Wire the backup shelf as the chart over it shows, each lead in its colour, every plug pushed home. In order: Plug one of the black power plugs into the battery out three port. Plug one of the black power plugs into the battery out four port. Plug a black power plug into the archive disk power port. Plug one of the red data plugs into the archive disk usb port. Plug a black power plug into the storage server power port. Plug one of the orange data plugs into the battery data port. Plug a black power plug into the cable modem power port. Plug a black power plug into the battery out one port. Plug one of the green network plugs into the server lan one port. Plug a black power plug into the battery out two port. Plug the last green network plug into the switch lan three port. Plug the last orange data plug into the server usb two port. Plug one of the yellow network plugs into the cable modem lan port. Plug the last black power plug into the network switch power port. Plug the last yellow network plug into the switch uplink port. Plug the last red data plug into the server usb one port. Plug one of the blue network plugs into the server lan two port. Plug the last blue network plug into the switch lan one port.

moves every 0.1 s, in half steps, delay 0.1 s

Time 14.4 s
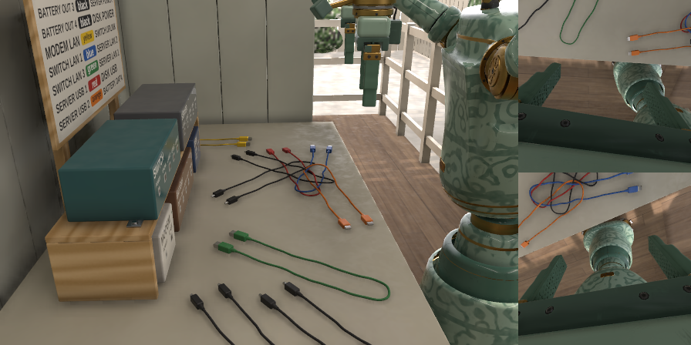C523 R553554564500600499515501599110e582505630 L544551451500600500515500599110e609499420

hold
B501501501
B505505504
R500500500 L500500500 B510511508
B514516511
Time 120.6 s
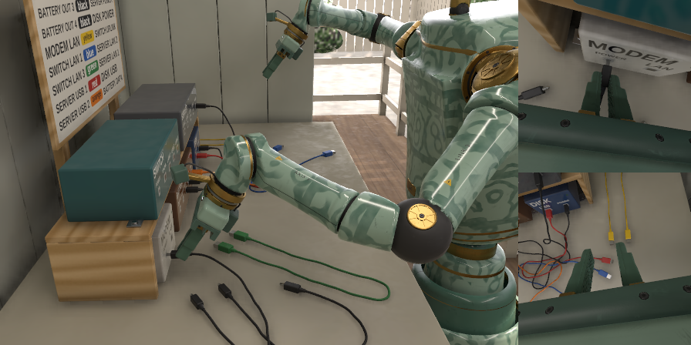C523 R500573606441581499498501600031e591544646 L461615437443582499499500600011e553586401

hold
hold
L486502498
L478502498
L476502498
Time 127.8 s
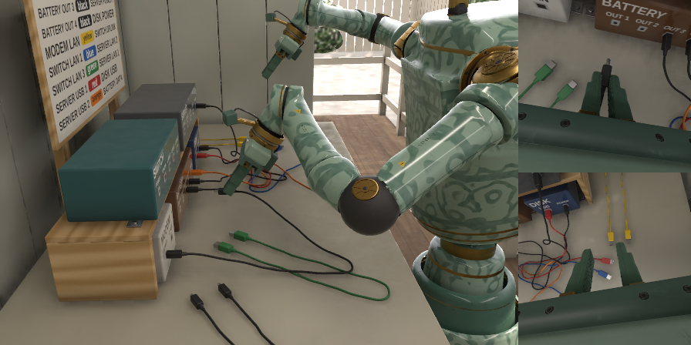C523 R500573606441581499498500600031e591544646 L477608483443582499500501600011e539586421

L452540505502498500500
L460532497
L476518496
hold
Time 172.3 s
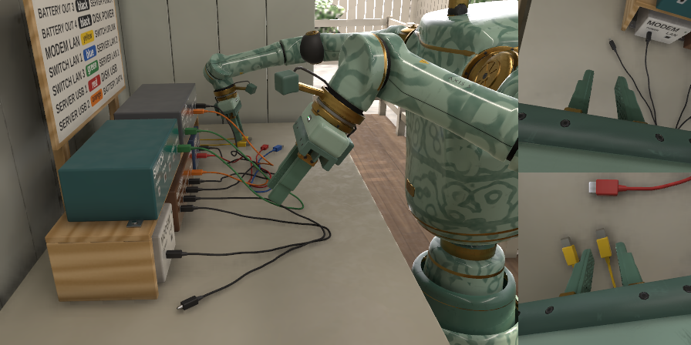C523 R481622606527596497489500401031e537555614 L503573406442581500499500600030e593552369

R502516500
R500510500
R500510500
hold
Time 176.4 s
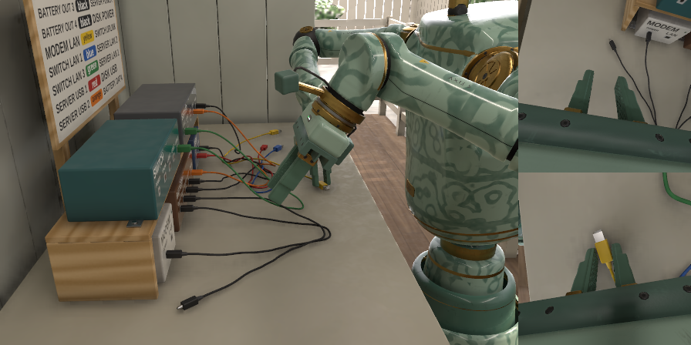C523 R534625526508597476405500468028e533549608 L503573406442581500499500600030e593552369

hold
R500496500
R500482500
R502466500500500500503
R502460500
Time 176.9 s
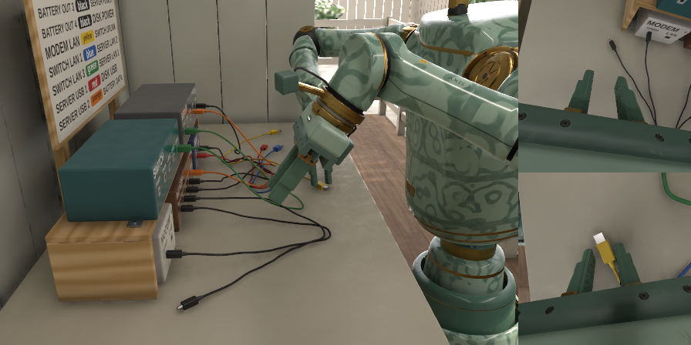C523 R534623526508597475405500468028e533547608 L503573406442581500499500600030e593552369

R502464502
R500478502
hold
hold
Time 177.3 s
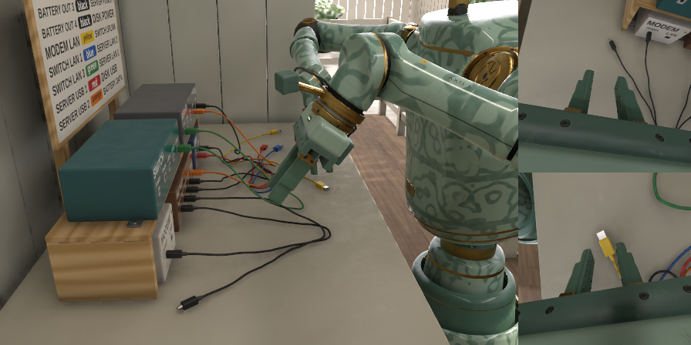C523 R534617526508597475405500468031e533544609 L503573406442581500499500600030e593552369

hold
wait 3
R500500502 B500501500
R500498506 B500503500
R502498510 B500505500
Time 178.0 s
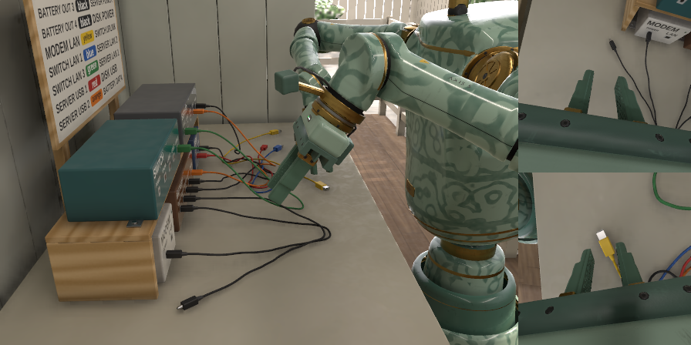C523 R534617526509597475405500468031e533544609 L503573405442581500499500600030e593552369

R502498512 B500506500
R500500514 B500507500
R500500518 B500508500
R500500520 B500510500
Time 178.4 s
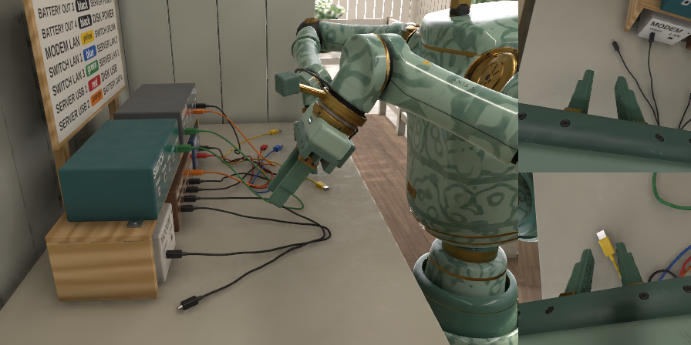C523 R534617526509597475405500468031e535544609 L503573402442581500499500600030e593552366

R500500522 B500511500
R500500524 B500512500
R502500526 B500513500
R502498528 B500515500
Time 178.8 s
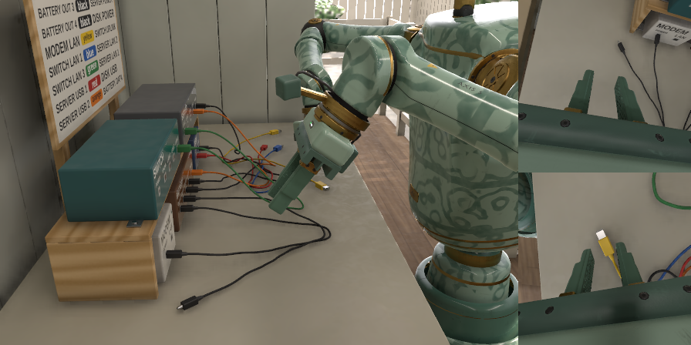C523 R534617526509596475405500468031e539544608 L503573397442581500499500600030e593552361

R500498530 B500515500
R500500530 B500516500
R499500534 B500516500
R499500534 B500517499
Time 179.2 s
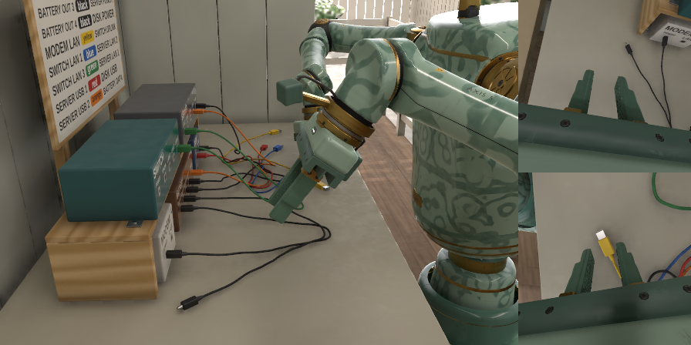C523 R534617526509596475405500468031e544545608 L503573390442581500499500600030e593552354

R499500534 B500517500
R499500534 B500517500
R499500534 B500517500
R499498534500500502500 B500517500
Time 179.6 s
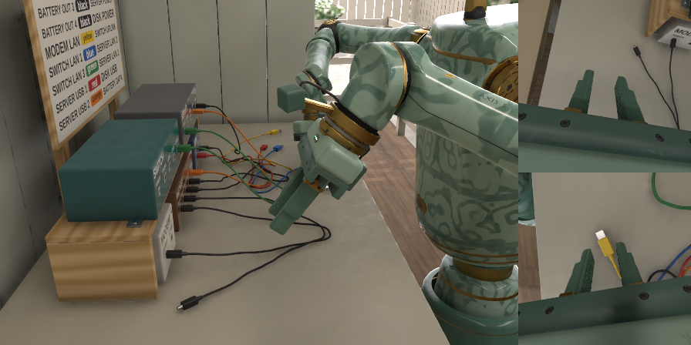C523 R534617526509596475405500468031e551545606 L503573383442581500499500600030e593552347

R502498532 B500517500
R500500532 B500517500
R500500532e526494516 B500516500
R500500530502500500500 B500515500
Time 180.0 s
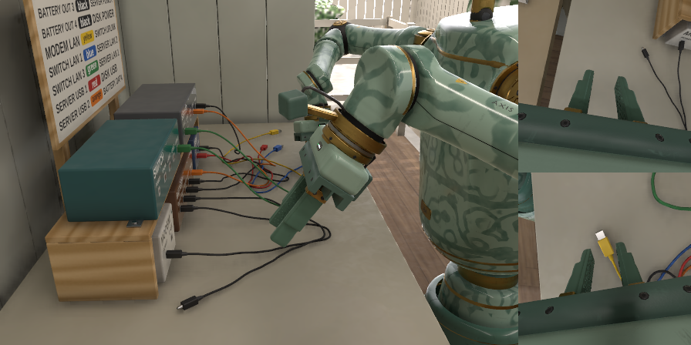C523 R534617526508596475405499468031e557545604 L503573376442581500499499600030e593551340

R500498530 B500515500
R500500528 B500514500
R500500524 B500513500
R500500522 B500512500
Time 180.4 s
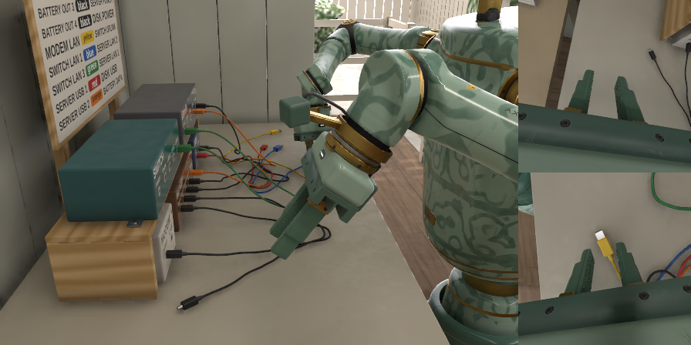C523 R534617526508597475405500468031e562545601 L503573370442581500499500600030e593551334

R500498520 B500510499
R500498518 B500509500
R500500518 B500508500
R500500514 B500507500
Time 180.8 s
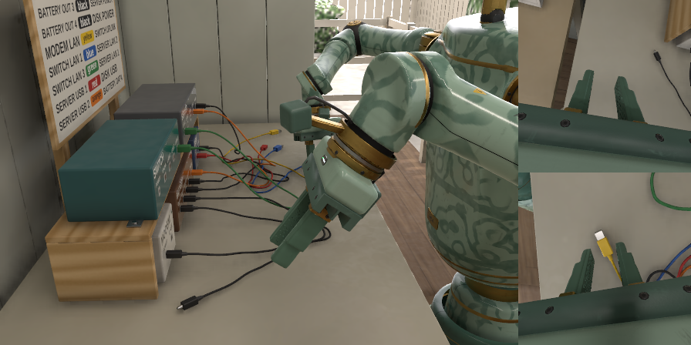C523 R534617526508597475405500468031e566545599 L503573366442581500499500600030e593551330

R502500510 B500505500
R502500506 B500504500
R500500504
hold
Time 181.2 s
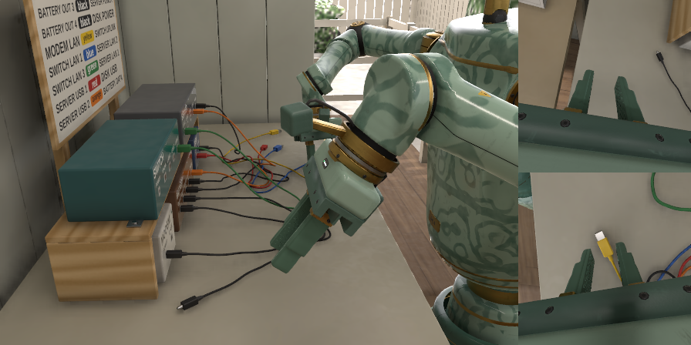C523 R534617525508597475405500468031e567546598 L503573365442581500499500600030e593551328

hold
hold
hold
R500496500490494496500
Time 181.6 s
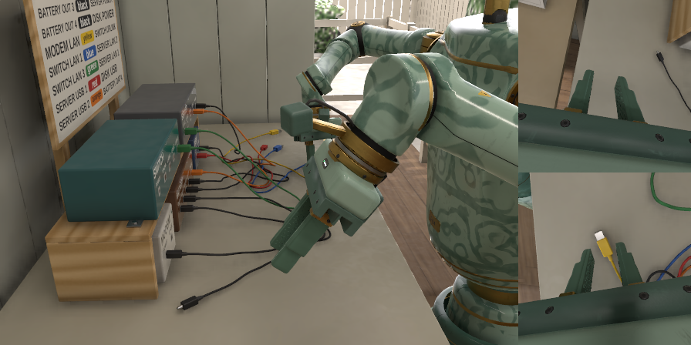C523 R534617526508597475405500468031e567546598 L503573365442581500499500600030e593551328

R498492502480486492500
R498488504470478486500
R498484504464474481500
R498484502466478484500
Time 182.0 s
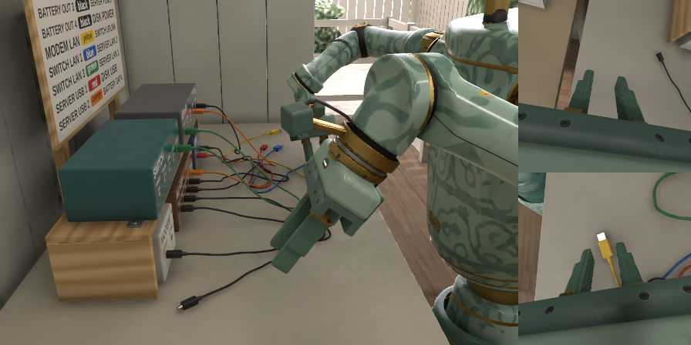C523 R533615526522588459411501455031e570547599 L503573365442581500499500600030e593551328

R500488502476484488500
R500494502488490494500
hold
hold
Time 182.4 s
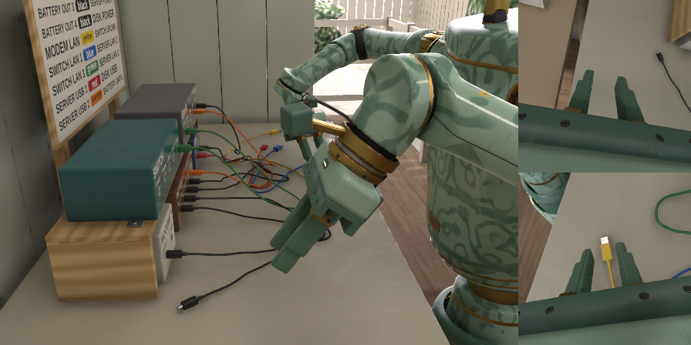C523 R533613526530582451415500448031e569548599 L503573365442581500499500600030e593551328

hold
hold
R504522498
R504542498500502500500
R504550500
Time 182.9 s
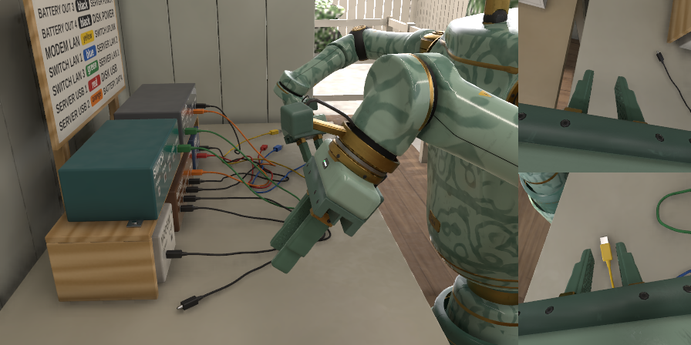C523 R533618526530582451415500448031e568550598 L503573365442581500499500600030e593551328

R502542500
R502528500
R500516500
R502512500
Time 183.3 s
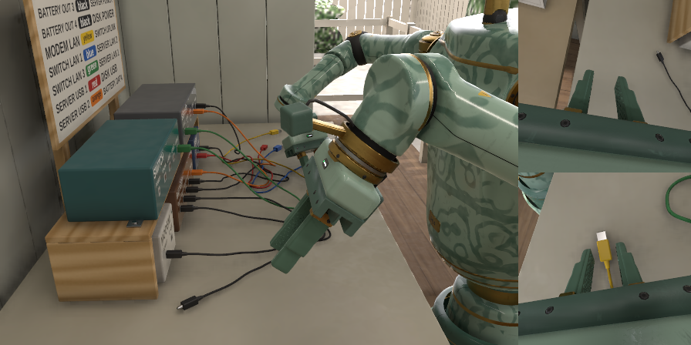C523 R534625526530582451414500448031e567552598 L503573365442581500499500600030e593551328

R500510500
hold
R500502500
R500502500500500502469
hold
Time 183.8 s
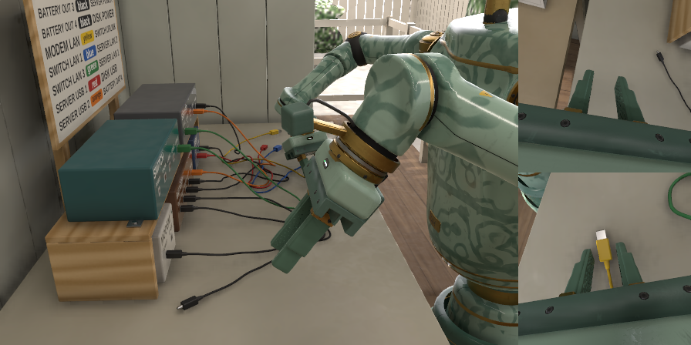C523 R534626526530582451414500448031e567552598 L503573365442581500499500600030e593551328

hold
hold
hold
hold
R500476500
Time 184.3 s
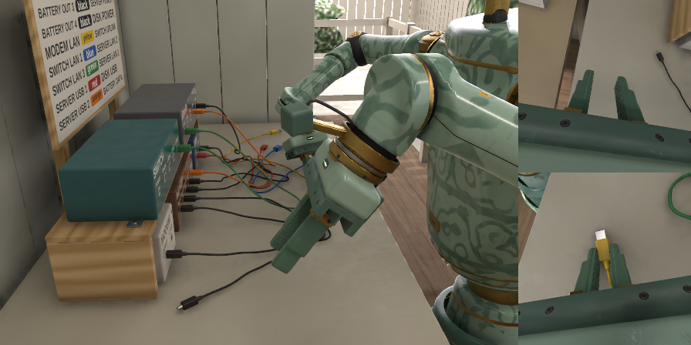C523 R534625526530582451414500448015e567552598 L503573365442581500499500600030e593551328

R500446500502502500500
R496418492500508500500e510468504
R490404480500514498500
R482400468500522498500
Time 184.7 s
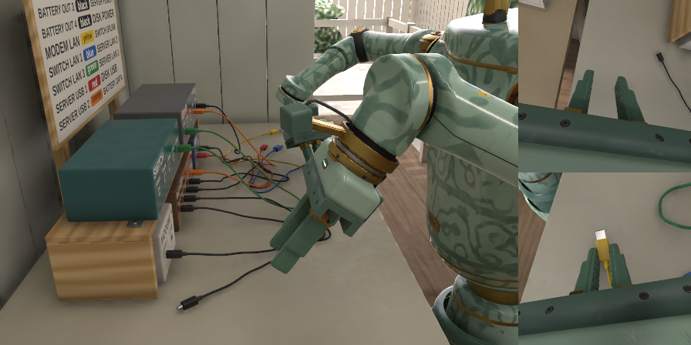C523 R533613525527582450412499452015e570547599 L503573365442581500499500600030e593551328

R477402462500528500500
R473402458498532500500
R473404458498532500500
R473404456498532500500
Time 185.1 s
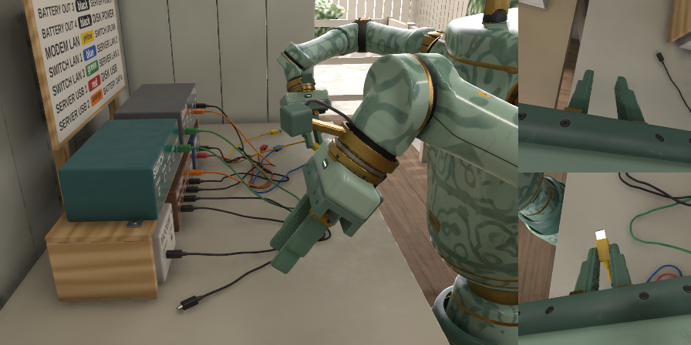C523 R526590516515582445403500474015e569541598 L503573365442581500499500600030e593551328

R471404456498532500500e478456486
R469406454498534498500e476450480
R465410449500538500500
R459424439500546500500
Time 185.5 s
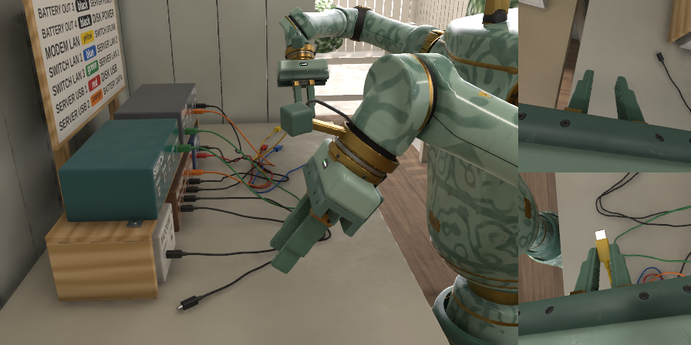C523 R520572507503582443400500496015e563531594 L503573365442581500499500600030e593551328

R451444429498554500500
R445476423498560500500
R445506421498562502500e455442441
R447536423498560502500
